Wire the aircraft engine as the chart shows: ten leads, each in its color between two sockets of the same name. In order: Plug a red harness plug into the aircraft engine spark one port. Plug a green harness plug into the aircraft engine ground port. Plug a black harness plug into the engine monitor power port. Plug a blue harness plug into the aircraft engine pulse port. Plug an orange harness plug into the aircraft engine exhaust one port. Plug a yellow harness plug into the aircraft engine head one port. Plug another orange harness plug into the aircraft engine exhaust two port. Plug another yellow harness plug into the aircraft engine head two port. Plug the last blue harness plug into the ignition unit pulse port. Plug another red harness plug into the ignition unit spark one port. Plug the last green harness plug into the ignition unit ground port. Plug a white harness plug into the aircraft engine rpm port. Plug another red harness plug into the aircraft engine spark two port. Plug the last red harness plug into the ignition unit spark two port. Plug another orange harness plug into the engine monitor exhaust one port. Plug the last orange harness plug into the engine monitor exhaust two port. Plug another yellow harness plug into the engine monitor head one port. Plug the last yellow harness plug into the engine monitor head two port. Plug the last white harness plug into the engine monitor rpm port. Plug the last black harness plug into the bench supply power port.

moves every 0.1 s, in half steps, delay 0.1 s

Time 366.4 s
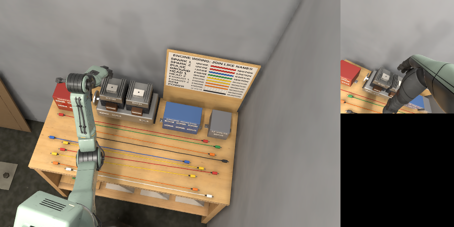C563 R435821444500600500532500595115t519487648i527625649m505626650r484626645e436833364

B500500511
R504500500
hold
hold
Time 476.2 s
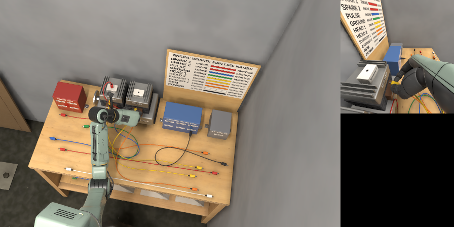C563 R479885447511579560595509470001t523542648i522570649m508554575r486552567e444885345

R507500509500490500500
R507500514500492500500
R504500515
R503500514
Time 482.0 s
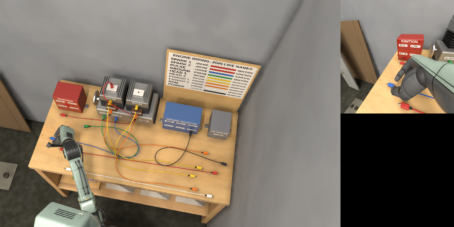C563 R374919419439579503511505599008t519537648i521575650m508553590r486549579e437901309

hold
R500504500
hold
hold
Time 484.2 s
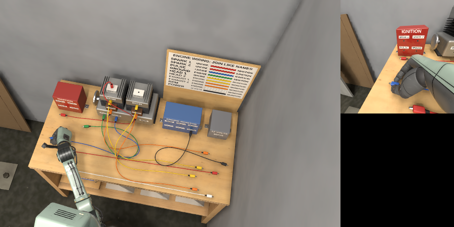C563 R368929424439579512524504597002t520541649i522571651m508553590r486549579e435901310

Rt504532486i506469485m500500496
Rt504535484i507467483m500500496r500500496
Ri507466483m500500496r500500497
Rm500500496r500500497
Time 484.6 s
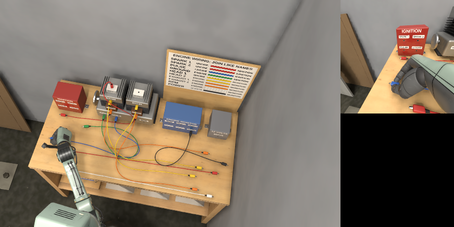C563 R368929424439579512524504597000t520543648i522569650m508553585r486549575e435901310

Rm500500496r500500497
Rm500500496r500501497
hold
Rm500500497r500501497
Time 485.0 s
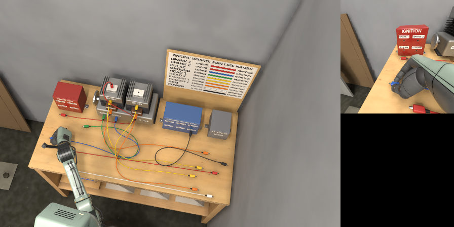C563 R368929424439579512524504597000t520543648i522569650m508553580r486549571e435901310

R500500500
R500484500499504502500m500501497r500501497
R500462500497510503500t504531487i506469485r500501498
R502448501492524508500t503524491i505475489m500501497r500501498
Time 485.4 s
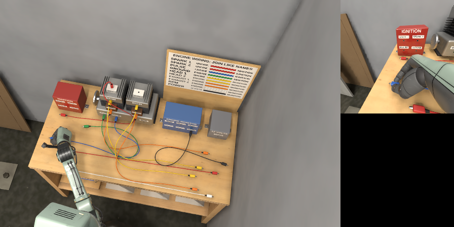C563 R368927424439578513527505596000t519543648i522569650m508554577r486551568e434901310

R503442503489536515500t502517494i503482493r500501498
R502440510487544516500t503520493i504479492m500500499r500501499
R503440519486550518500t503524491i504475490
R504442526486552518500t504528489i505472487m500500501r500500501
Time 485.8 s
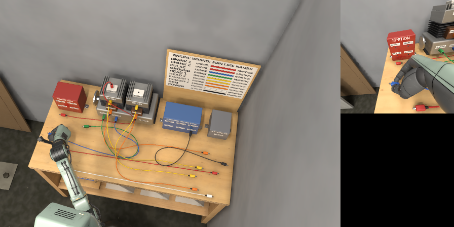C563 R369914426436573525552517584000t519543648i522569650m508554574r486552566e430899314

R507446529484552517500t504531487i506469485
R506452531483552519500t505534485i507466483
R505460533485552520500
R505470533486552518500
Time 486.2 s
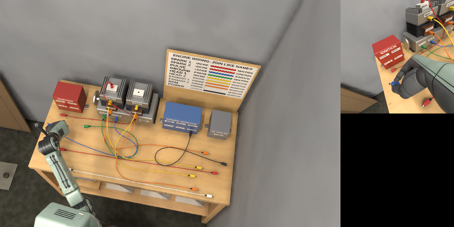C563 R370902433439567542576535554000t519543648i522569650m508554575r486552567e422893325

R504482530484552517500
R503496528484550517500
R503512528486550518500
R504534526486552518500
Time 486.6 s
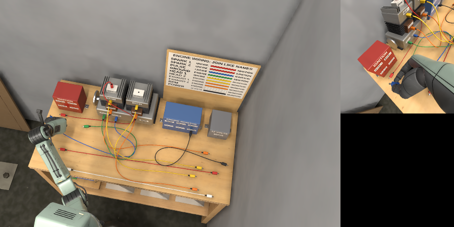C563 R372900440449565557584551517000t519543648i522569650m508554575r486552567e415886335

R504554526484550517500
R504576526484546517500
R505584528487542516500
R507564534493526510500
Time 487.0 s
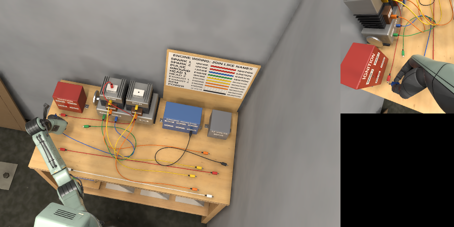C563 R373914447464566566576562479000t519543648i522569650m508554575r486552567e411879342

R509536539498510504500
R507514534499502502500
R505502524
R504498521500500500500
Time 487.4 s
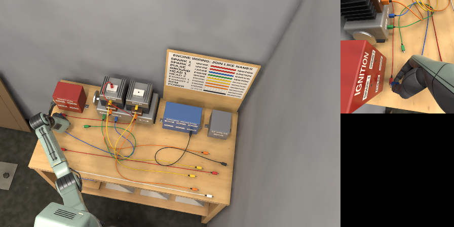C563 R375921455468567567572564471000t519543648i522569650m508554575r486552567e410874348

R503498519t506528489i505472488
R502498512t505521493i504479492m500500499r500501499
Rt504515495i502484494
hold
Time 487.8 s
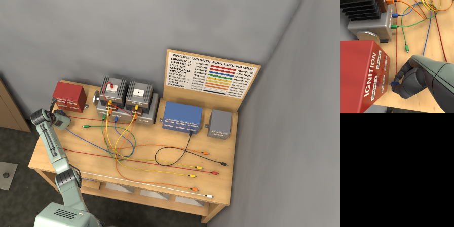C563 R375921458468567567572563471000t520543648i523570650m508554575r486552567e410872350

Rm500500501r500499501
Rt501516495i503482494
hold
hold
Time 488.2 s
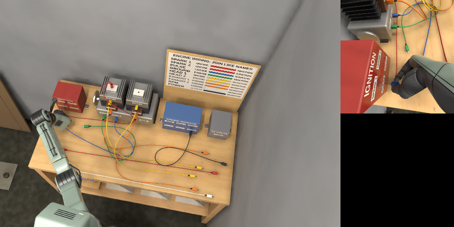C563 R375921458468567567572564471000t519542648i521569650m508554575r486552567e410872350

R500498504497504501500
R502496510496506500500
R504496515t503519494i503481493
R504500517t503517495i503483494
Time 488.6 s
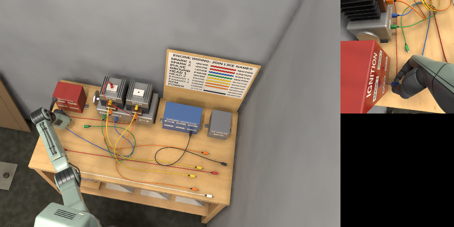C563 R376921459469568567571563468000t518542648i521569650m508554575r486552567e409869353

R504500515500502500500
R503498512
hold
Rt504520493i504479491
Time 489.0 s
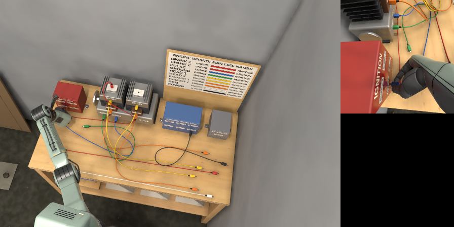C563 R376921462470568567571563467000t518543648i522570651m508554575r486552567e409867355

Rt504523491i504475489
Rt504526490i504472488
R500498504t505531487i506467485
R499498508502502501500t506534485i507464482
